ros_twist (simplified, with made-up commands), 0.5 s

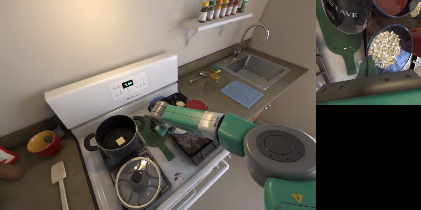R 542 -311 1006, 6 -32 -95, 16 -93 32, 3. Base. Head -34 47. Camera 266 -45 1614, 56 -39 -73, -56 -83 0

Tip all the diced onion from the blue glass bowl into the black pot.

twist: {linear: {x: 0.000, y: 0.001, z: 0.075}, angular: {x: 0.00, y: 0.00, z: 0.00}}
gripper: {position: 0.000}
cmd_vel: {linear: {x: 0.000, y: 0.000}, angular: {z: 0.000}}
head: {pan: 0.00, tilt: 0.00}
